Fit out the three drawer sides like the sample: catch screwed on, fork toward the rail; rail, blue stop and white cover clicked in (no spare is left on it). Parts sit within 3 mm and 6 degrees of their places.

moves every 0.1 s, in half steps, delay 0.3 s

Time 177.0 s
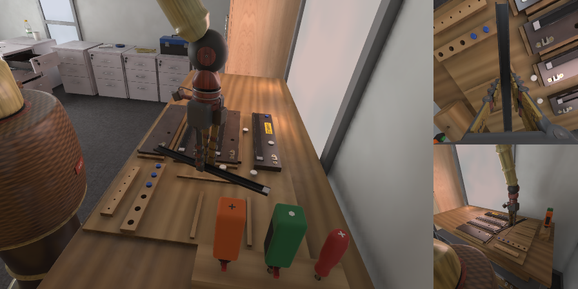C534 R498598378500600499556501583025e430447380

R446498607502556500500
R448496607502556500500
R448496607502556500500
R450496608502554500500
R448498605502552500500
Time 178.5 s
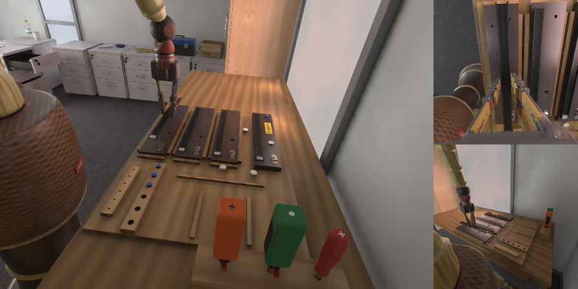C534 R462602455501600500599499489025e413445420

hold
hold
Re516502512
hold
hold
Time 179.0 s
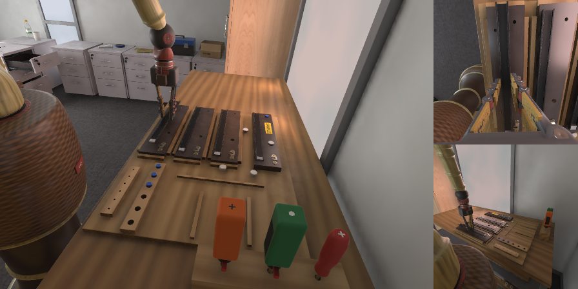C534 R461606457500600501599500488025e415448422

hold
hold
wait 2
R499498494
hold
hold
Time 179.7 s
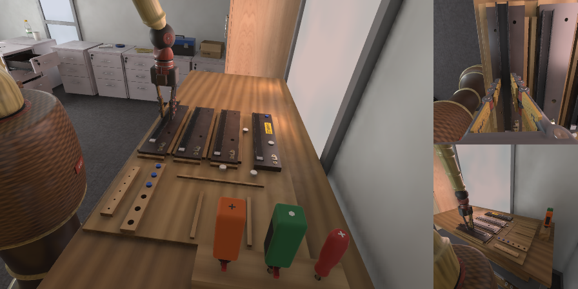C534 R461606457500600501599500489025e416447423

hold
hold
R486498497
R477500495
R471502494
R477502495
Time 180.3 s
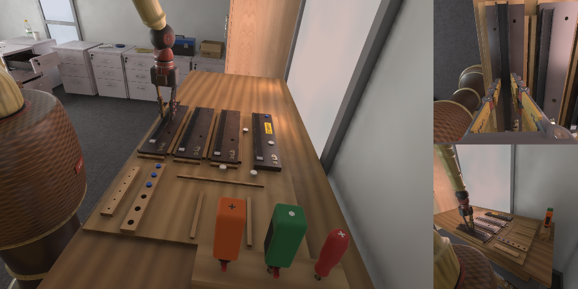C534 R461606456500600501599500489025e416447422

R484502497
R493502496
R497502497
R498502498
R498504498
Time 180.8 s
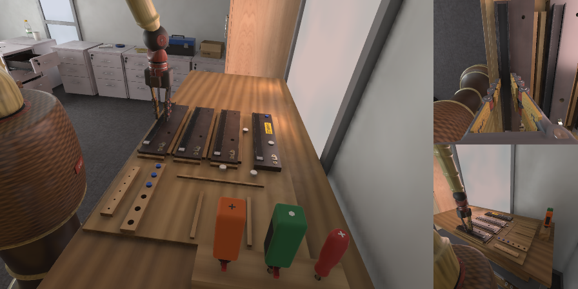C534 R456608455500600501599500489025e414447423

R498504498
hold
hold
hold
R497504497
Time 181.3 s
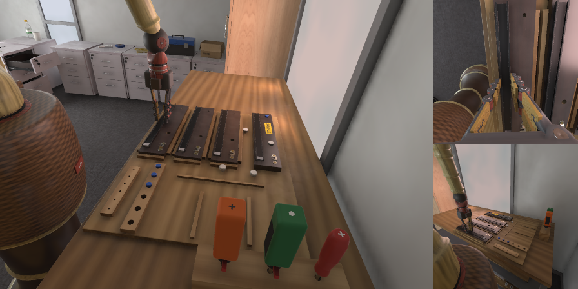C534 R456609455500600500599500489025e415448423

R497514497
R495520497
R495526495
R497518497
R497508497500500502500
R498502498
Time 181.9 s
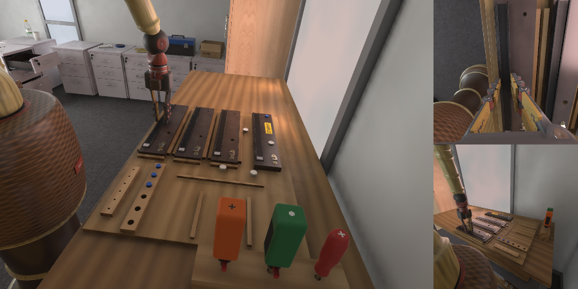C534 R456610455501600500599499489025e416449424

R498498498
R498494498
hold
R498492498
hold
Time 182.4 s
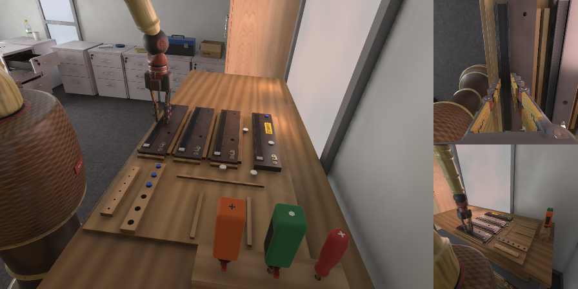C534 R456610455501600500599499489025e415449424

hold
hold
R498494498500500500510
hold
hold
hold
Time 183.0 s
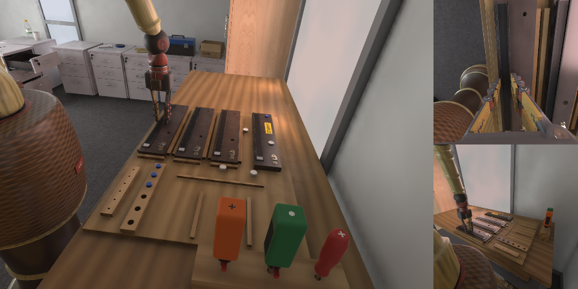C534 R456610455500600501599500489025e415449424

hold
hold
hold
hold
R498490498
R497478497
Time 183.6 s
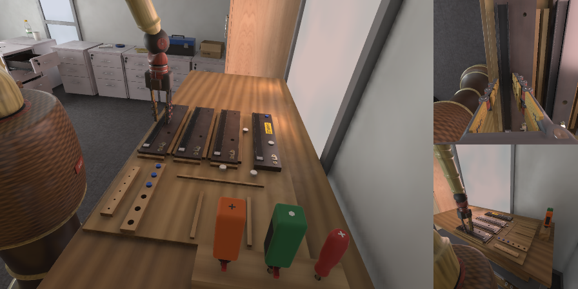C534 R456610455500600501599500488035e415448424

R499462485500500498487
R502452462
R507456430500500500500
R510472400
R511490384
R510496379
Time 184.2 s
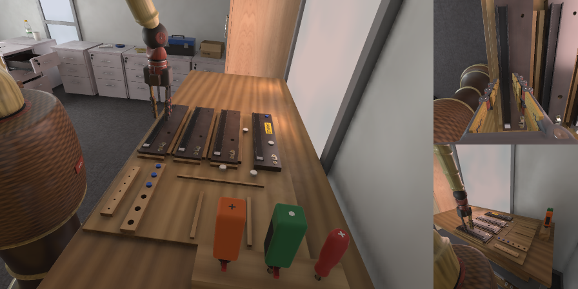C534 R456603451501600501599499489035e412442417

R512498382
R512496382
R510498379
R511498377
R512500378
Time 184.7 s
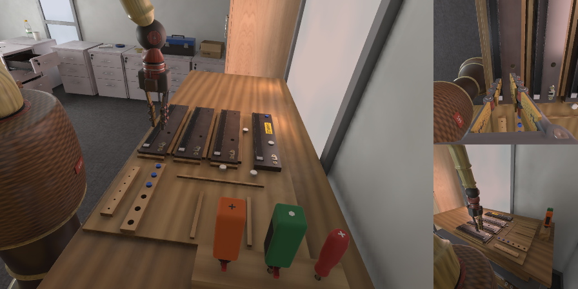C534 R459601423500600501599500489022e413439401

R512498380
R511504384
R510512388
R508526410
R506538444
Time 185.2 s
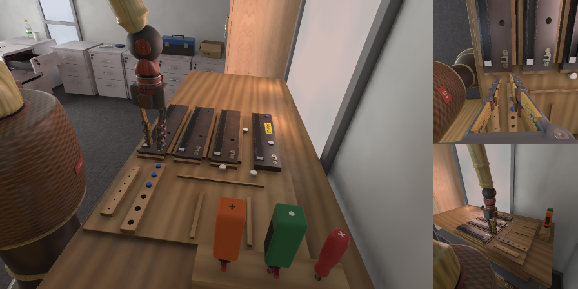C534 R463601393500600502599500488022e414438386

R504536474
R500520492
hold
hold
hold
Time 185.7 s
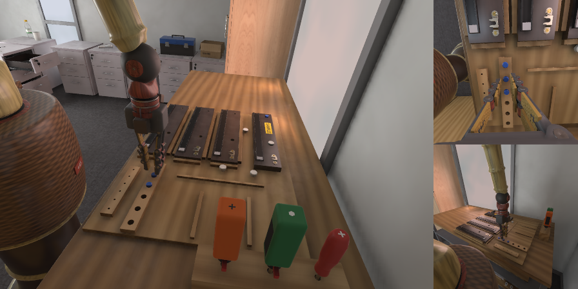C534 R464608377500600501599501489022e421443379

hold
hold
hold
R498498500
R498498502
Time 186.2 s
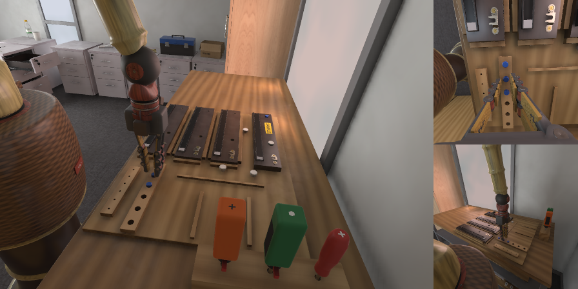C534 R464608377500600500599500489022e421443379

hold
hold
hold
R500504500
R500510500
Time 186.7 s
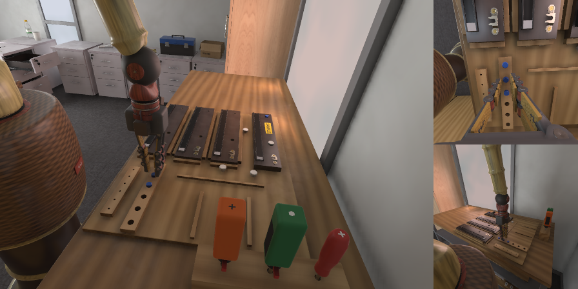C534 R464608378500600500599500489022e421443379

R498512500
R498510498
R498508498
R498506500
hold
hold
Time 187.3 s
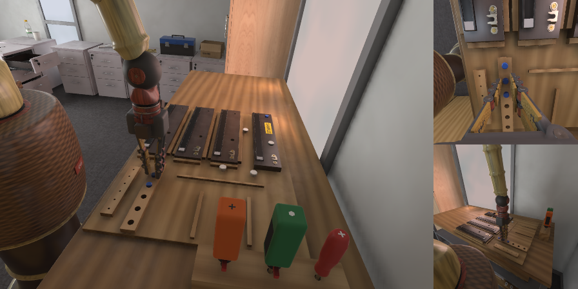C534 R464611378500600500599500489022e423446379

hold
R496498499500500500485
hold
hold
hold
hold
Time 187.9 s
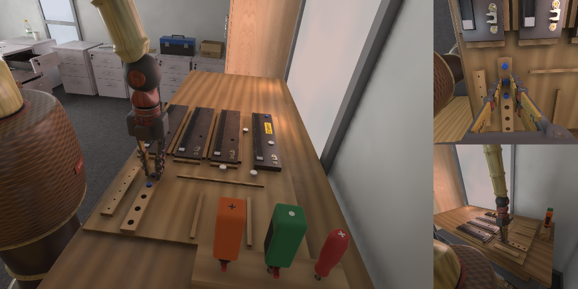C534 R464612378500600500599500489022e424446379

hold
hold
hold
hold
hold
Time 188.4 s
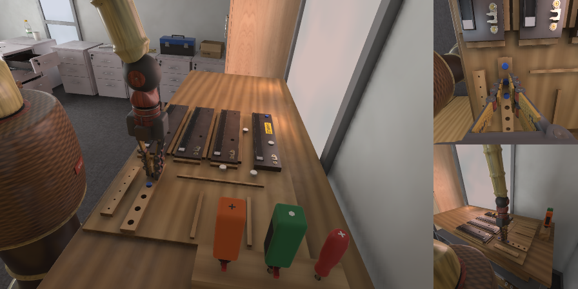C534 R464612378500600500599500489014e424446379

hold
hold
R498478500
R500458502
R500440518
R501440541
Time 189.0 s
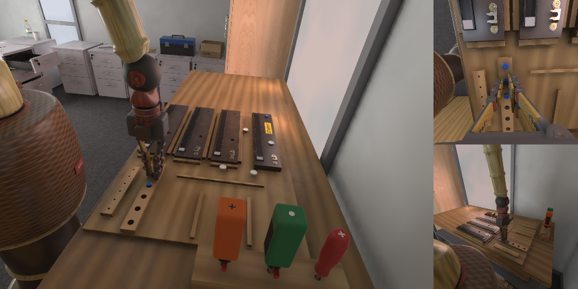C534 R464612378500600500599500489014e423445379

R504454575
R506476602
R505490616
R505496618
R505498616
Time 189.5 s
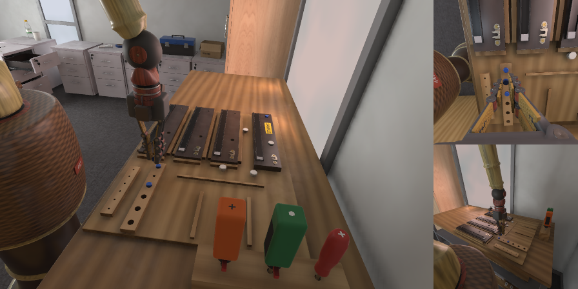C534 R465600388500600500599500488014e415438387

R505498616
R505498616
R505498616
R505498616
R507498616
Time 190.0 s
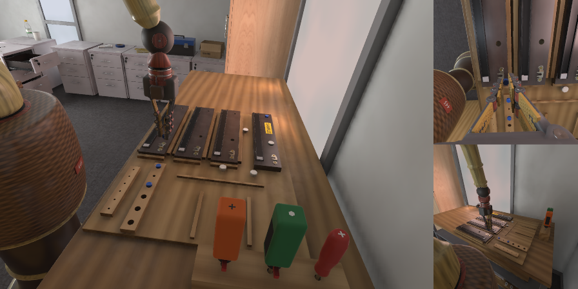C534 R467600417500600499599500489014e416440402

R507498616
R507498616
R505498616
R505498616
R505496616
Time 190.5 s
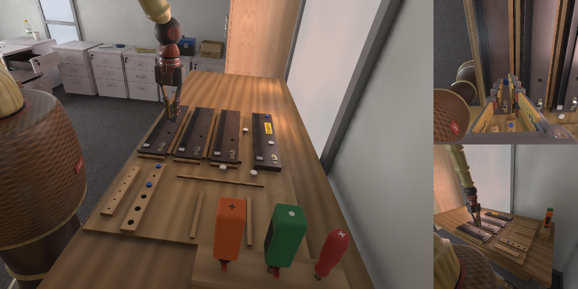C534 R469600447500600499599500489014e417445417

R508498614
R507504610
R506512602
R503524572
R502532539
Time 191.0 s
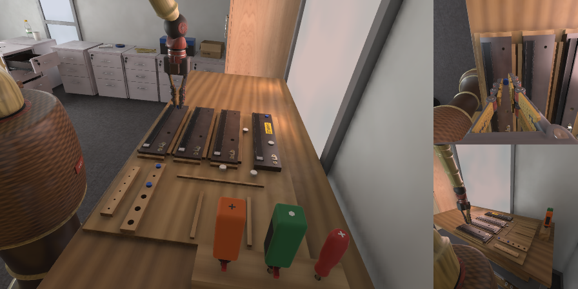C534 R471600476500600499599500489014e418452432

R499524512
hold
hold
hold
R498498498
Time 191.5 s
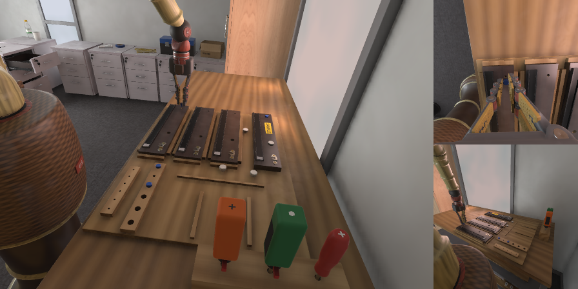C534 R472606489500600500599500489014e420459439

hold
hold
hold
hold
hold
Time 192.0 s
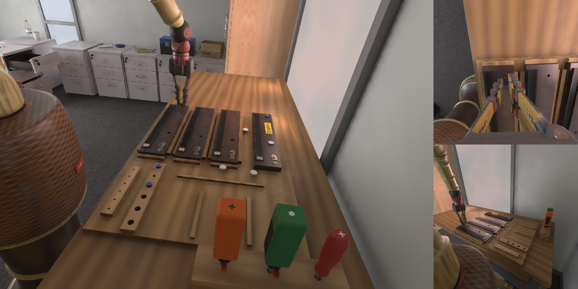C534 R472606489500600500599500489014e420459439

hold
R497494495
hold
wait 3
R499502504
R500506508
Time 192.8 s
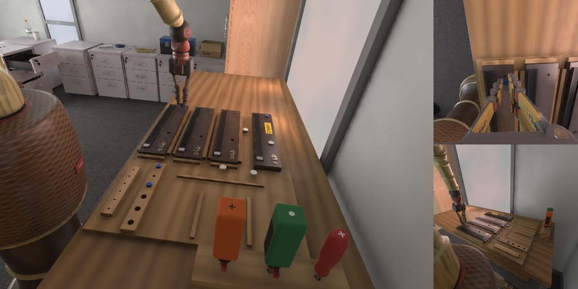C534 R471606489500600500599500489014e420458439

R500506508
R499504506
R498502502
R498504498
R498504498
R498506498
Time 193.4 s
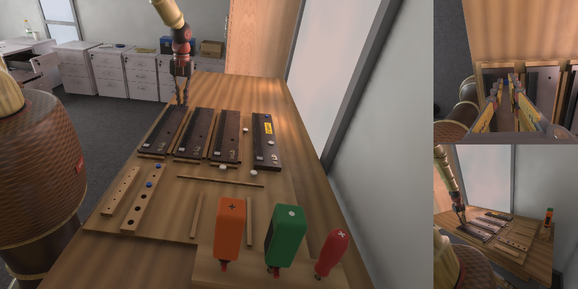C534 R472608491500600500599500489014e421460440

hold
hold
R498496498
hold
hold
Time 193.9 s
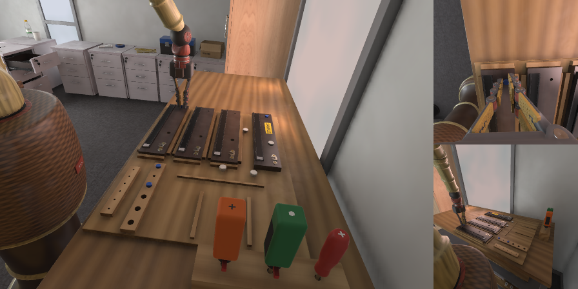C534 R472610491500600500599500489014e421461441

R498504498
R497512497
R497518495
R497522495
R497516495
R498508498
R498502498
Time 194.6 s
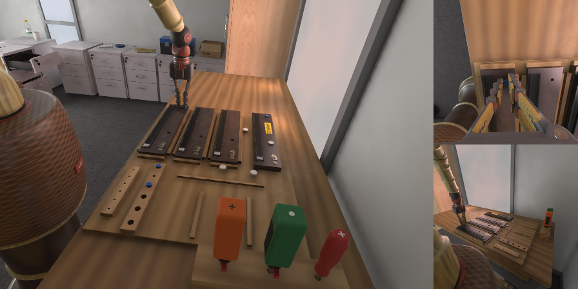C534 R472610491500600501599500489014e422462441

R498498498
R498496498
R498494498
hold
hold
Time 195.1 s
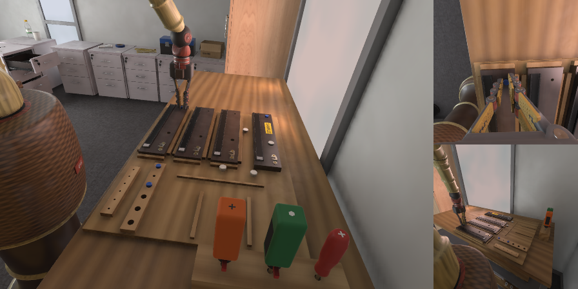C534 R472610491500600500599500488014e422462441

hold
R498494498500500498510
R498494498500500500508
R498494498500500500500
hold
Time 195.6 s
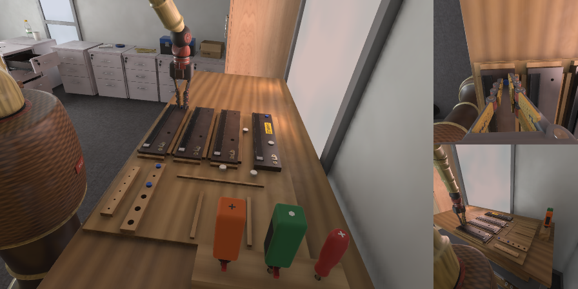C534 R472610491500600500599500488014e421462441

hold
hold
hold
hold
hold
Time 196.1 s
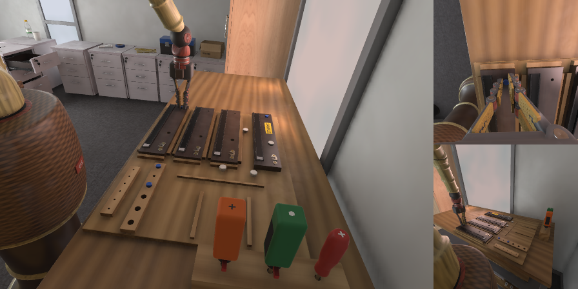C534 R472610491500600500599500488015e421462441

hold
R498490498
R498476498
R497460485
R496450460
R495456427
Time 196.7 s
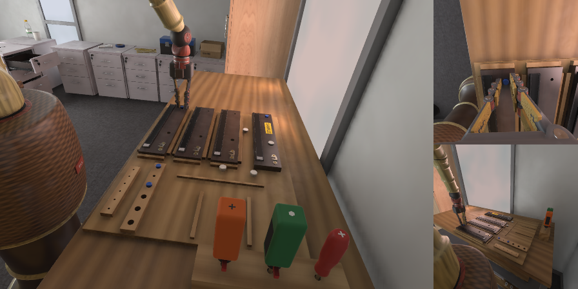C534 R472609491500600500599500488022e421461440

R494472398
R491488383
R490496379
R492498379
R490498377
